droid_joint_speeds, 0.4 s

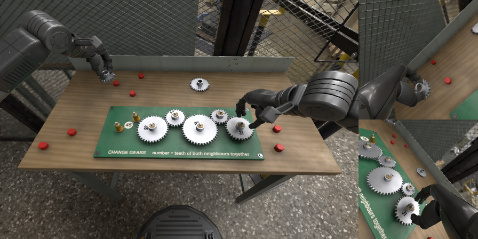R joints 63 69 -59 134 61 -69 41, 398 -211 72, 0 1 -100, 92 40 1, 34, tips 15 22 124, 23 71 125, 5 71 125, -10 42 57, -22 41 52. L joints 76 51 -61 92 62 -71 27, 589 271 100, 1 0 -100, -98 19 -1, 19, tips 15 -29 124, 24 -63 125, 6 -64 125, -10 -42 56, -22 -42 51. Torso joints 264. Base. Head 0 50. Camera 100 0 482, 59 0 -81, 0 -100 0

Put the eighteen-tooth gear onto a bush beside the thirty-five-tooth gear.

[-0.07, 0.60, 0.12, 0.18, 0.21, 0.22, -0.01, 0.67, 0.000, 0.007, 0.000, 0.000, -0.005, -0.001, 0.003, -0.004, -0.001, 0.002, -0.005, 0.010, 0.001, -0.002, 0.012, -0.05, 0.12, -0.06, 0.74, -0.09, -0.15, 0.46, 0.96, 0.000, 0.002, 0.000, 0.000, 0.000, 0.000, 0.000, 0.000, 0.000, 0.000, 0.000, 0.000, 0.000, 0.000, 0.000, 0.000, 0.000, 0.000, 0.000, 0.00, 0.00]
